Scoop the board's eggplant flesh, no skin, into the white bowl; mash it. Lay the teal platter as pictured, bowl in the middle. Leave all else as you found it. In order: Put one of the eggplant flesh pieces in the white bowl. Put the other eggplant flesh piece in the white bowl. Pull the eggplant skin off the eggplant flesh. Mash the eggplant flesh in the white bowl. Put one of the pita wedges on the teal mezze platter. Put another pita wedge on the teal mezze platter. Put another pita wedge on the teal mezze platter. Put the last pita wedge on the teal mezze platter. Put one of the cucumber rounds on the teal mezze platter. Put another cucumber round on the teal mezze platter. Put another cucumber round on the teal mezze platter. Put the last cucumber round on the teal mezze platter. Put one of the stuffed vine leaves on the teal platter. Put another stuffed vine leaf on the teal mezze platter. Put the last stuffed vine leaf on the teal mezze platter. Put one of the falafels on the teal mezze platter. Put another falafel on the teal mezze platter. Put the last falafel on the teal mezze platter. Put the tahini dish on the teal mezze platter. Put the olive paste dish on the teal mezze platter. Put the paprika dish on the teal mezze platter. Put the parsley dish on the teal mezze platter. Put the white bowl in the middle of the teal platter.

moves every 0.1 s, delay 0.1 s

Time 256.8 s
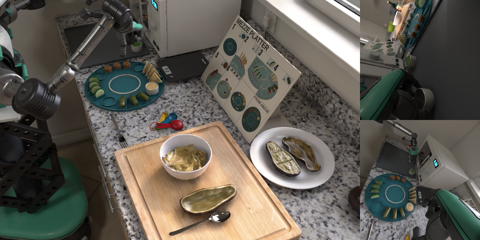C542 R454669522500600500510500600029t516516607i516578608m506543575r490541566l479539559e401669457 L428735675535593514463500593028t515483624i515424625m507456572r490460564l479461558e324695675

Lt501485498m500500497r500500497
Lm500500497l501500498
Lm500500497r500500497l500500498
hold
L499492499m500500497r500499497l500500498
L497478499
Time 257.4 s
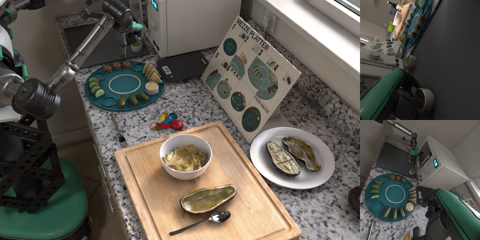C542 R454669522500600500510500600029t516516607i516578608m506543575r490541566l479539559e401669457 L428735675535593514463500593028t515483624i515424625m507456568r490460560l479460554e324695675

L495465494500501500500m500500497r500499498l500499498e498486502
L494461486e498484502
L495467470500503501500e498488501
L497480451500505500500m500499498r500499499l500499499e501496500
L498491437500507500500e503500499
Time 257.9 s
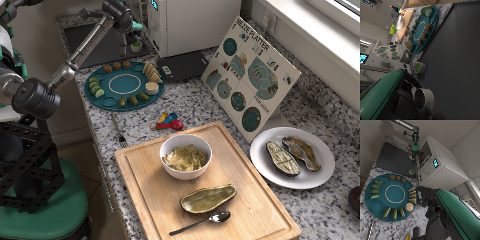C542 R454669522500600500510500600029t516516607i516578608m506543575r490541566l479539559e401668457 L426720669535593513465500594028t515483624i515424625m507456564r490459557l478459552e323690675

L498494433499507500500e506499498
L497495433499507501500i502515497r499499499e509496497
L498495433499507500500
L498495433500507500500
L498495433500506500500
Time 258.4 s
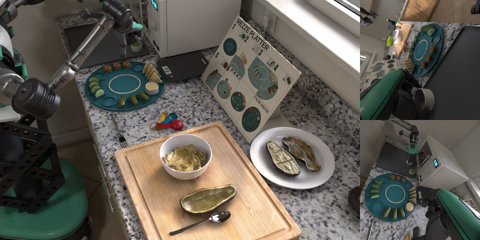C542 R454669522500600500510500600029t516516607i516578608m506543575r490541566l479539559e401669457 L426717636536593509476500597029t515483624i516424625m507455563r490458556l478459551e327689674

L498495433499507500500
L497497433499507500500e526496486
L497498433500507500500e529494483
L498499433500507499500e531494479
L498500433499507499500e532497476
